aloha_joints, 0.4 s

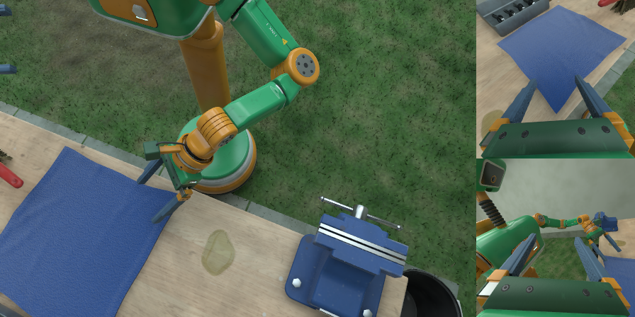R joints 90 43 -79 65 -8 97 -56, 334 -59 1186, -47 88 -7, 82 41 -40, 80. L joints 15 56 -14 113 -108 59 -15, 440 176 939, 56 -49 -67, -65 -76 0, 80. Torso joints 807. Camera 512 440 1545, -33 -20 -92, -39 92 -6
[0.269, 0.981, -0.242, 1.969, -1.879, 1.024, -0.266, 1.00, 1.574, 0.744, -1.376, 1.133, -0.133, 1.690, -0.986, 1.00, 0.807]

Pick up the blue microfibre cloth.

[0.253, 0.969, -0.253, 1.952, -1.891, 1.001, -0.286, 0.93, 1.574, 0.743, -1.376, 1.131, -0.133, 1.691, -0.986, 1.00, 0.807]
